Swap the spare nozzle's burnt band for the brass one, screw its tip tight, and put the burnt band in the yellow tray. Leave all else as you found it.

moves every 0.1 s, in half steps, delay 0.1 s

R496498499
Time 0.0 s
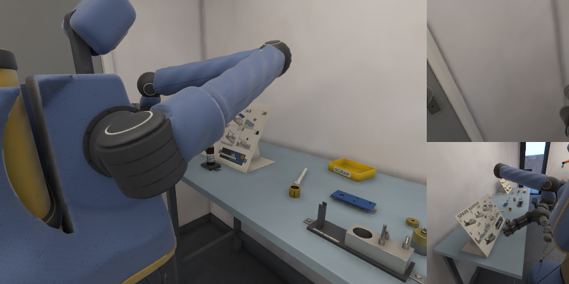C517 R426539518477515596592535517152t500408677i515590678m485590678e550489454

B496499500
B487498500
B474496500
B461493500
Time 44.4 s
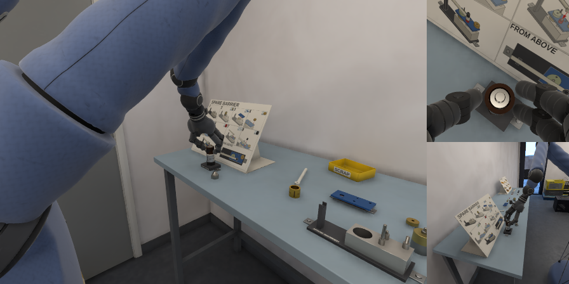C517 R493575482519584552594500466037t500470676i515530677m485529677e522443359

Rt500504501i500496501
Rt500503501i500497501m500497501
Rt500498500i500496500m500496500
Ri500494500m500495500
Rt500504499i500498500m500499500
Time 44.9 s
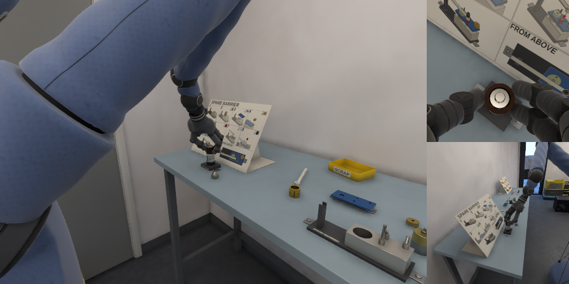C517 R493575482519584552594500466030t500472677i515524679m485524678e522443359

Rt500509498i500496498m500497499
Rt500513497i500494497m500495498
Rt500511497i500492497m500493497
Rm500492498
Rm500492498
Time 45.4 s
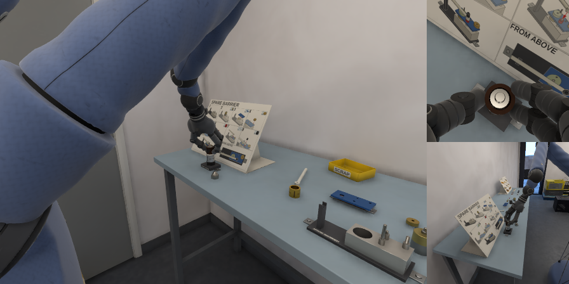C517 R493575482519584552594500466027t500475676i515524678m485525678e522443359

hold
hold
R498488500
R498478500
R496464501
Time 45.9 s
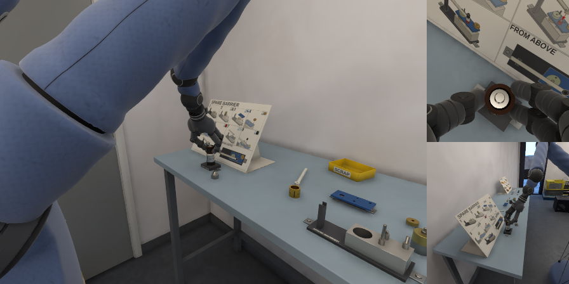C517 R493573482519584552594500466027t500475676i515524678m485525678e522443359

R498452498
R499438496
R506434487e492472461
R524456460500506500500
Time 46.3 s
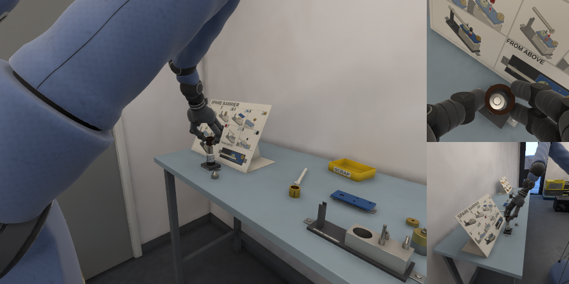C517 R494561481519584552594500466026t500475676i515524678m485525678e520437352

R544480432500514500500
R557498420500516500500e526498433
R558504418500516498500e526498431
R556504418498516498500e526502431
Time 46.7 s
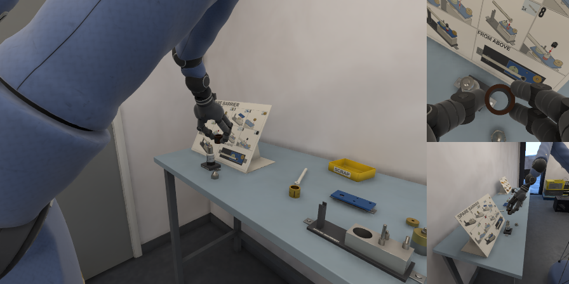C517 R505559465524583550590500457026t500475676i515524678m485525678e525435337

R554506419498516500500e528506429
R556506418498516500500e528508429
R555514421498514498500e533518436
R544538432500512498500e557552453
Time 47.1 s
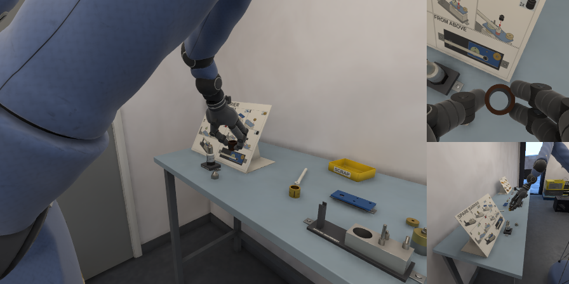C517 R518562447529583547585500447026t500475676i515524678m485525678e531437321

R535564448500510500500e563568478
R522582470498506500500
R504586489
R496576499e540562534
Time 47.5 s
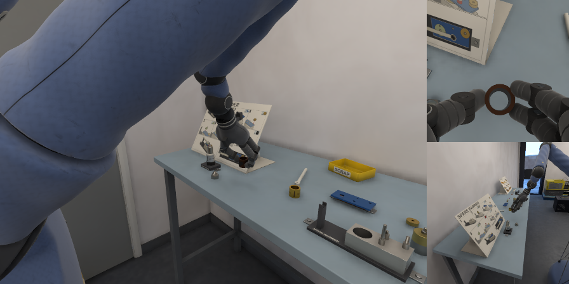C517 R524578440531584545582500443026t500475676i515524678m485525678e542450321

R496558499e544570522
R498540498e534556513
R498528498
R496518501
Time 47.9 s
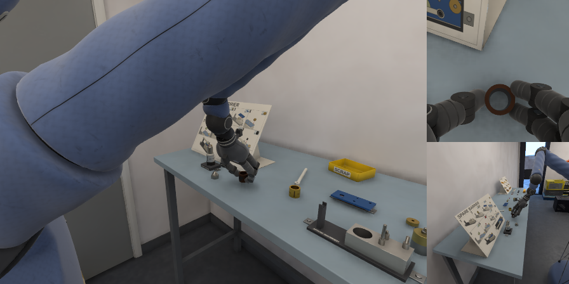C517 R524588440531584545582500443026t500475676i515524678m485525678e548459325

R496512501t500507498i500495499m500494498
R496506501t500502499i500498499m500498499
Rt500499500i500501500m500501500
Rt500498500i500502500m500502500
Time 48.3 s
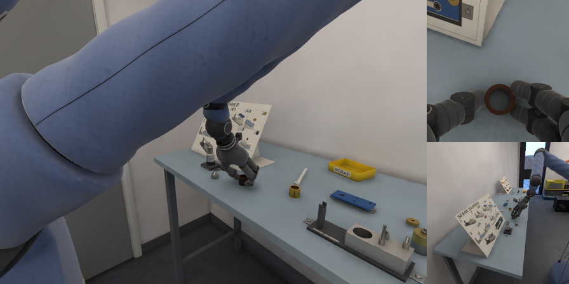C517 R523591440531584545582500443028t500474677i515524678m485525678e549461326

R498498500t500497500i500504500m500504500
Rt500496500i500505500m500505500
Ri500503500
Rm500504501
